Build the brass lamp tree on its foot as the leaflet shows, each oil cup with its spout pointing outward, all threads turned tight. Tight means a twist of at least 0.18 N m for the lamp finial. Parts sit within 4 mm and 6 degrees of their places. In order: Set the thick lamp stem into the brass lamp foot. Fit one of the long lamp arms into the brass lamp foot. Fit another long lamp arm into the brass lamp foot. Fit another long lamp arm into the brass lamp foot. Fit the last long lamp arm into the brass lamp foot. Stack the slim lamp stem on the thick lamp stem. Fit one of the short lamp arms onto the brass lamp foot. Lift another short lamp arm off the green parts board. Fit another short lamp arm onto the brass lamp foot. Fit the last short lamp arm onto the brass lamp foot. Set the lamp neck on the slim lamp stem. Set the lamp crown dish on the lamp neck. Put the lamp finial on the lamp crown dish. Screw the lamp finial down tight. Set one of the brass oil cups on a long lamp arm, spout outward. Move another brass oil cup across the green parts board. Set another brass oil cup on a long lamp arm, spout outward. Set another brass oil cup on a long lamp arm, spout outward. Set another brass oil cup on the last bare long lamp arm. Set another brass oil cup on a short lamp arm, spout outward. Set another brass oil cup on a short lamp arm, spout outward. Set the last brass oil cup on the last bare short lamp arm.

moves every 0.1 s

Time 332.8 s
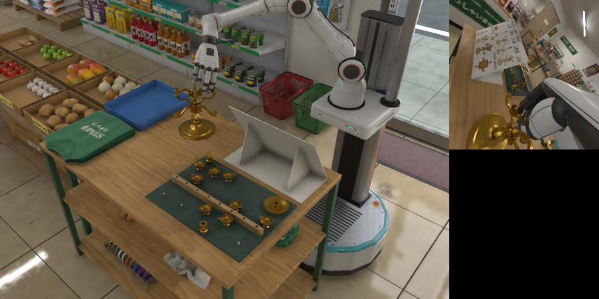C537 R475747693475597492509494401007t521553677i534581678m509581678r485561579l469559573e577653702

Rt500492500i500507500m500507500r500498503l501498503
Rm500506500r500499505l501497504
Ri500504500r501495507l501497508
Rr500498508
R501495499r500500506l500500505
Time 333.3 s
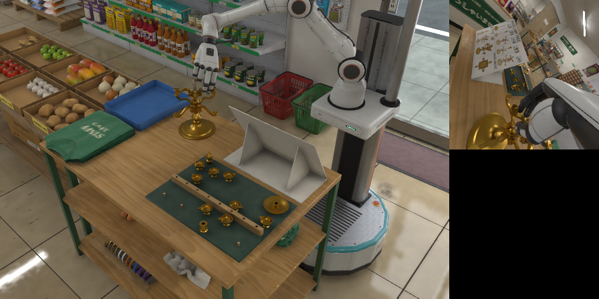C537 R475747693475597492509494401021t521545677i534588678m509587678r486557587l469556580e577654702

R501486498499500501500r500501505l501500502
R501479497r500500503l501500502
R502478498500500500500r500500503l501500502
R502484498r500500502l500500502
R501492499
